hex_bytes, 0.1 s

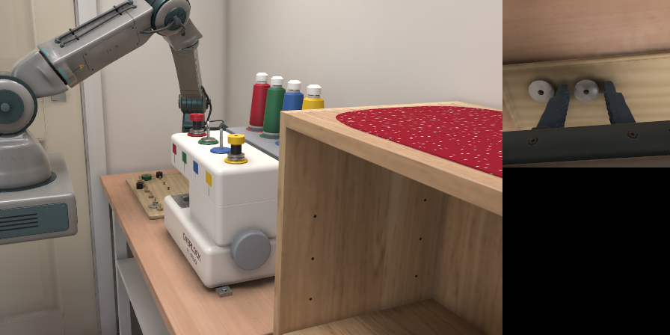R -156 439 1421, 0 100 0, 40 0 -92, 41. Camera 1160, 0 27 96, 100 -2 0

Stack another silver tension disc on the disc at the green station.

800800800800800800FD8
